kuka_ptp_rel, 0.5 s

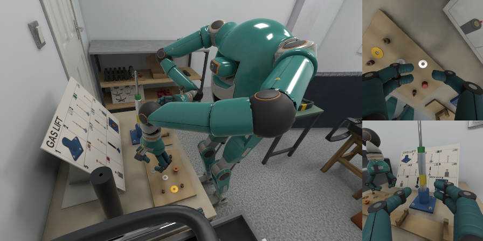R joints 73 38 -119 125 -52 -103 -154, 402 -52 128, 94 35 2, 35 -94 -1, 45, tips 0 -31 145, 12 31 147, -12 31 147. L joints 85 57 -84 90 -95 70 3, 510 213 48, 0 -1 -100, 65 -76 1, 32, tips 0 25 129, 12 -24 131, -12 -24 131. Torso joints 456. Base. Camera 583 610 559, -32 -74 -60, -94 34 7

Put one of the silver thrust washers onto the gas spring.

R: GRIP(45.3)
L: PTP_REL {A1 -2.22, A2 -2.08, A3 -0.73, A4 -2.55, A5 -1.74, A6 -2.21, A7 -0.47}
L: GRIP(31.8)
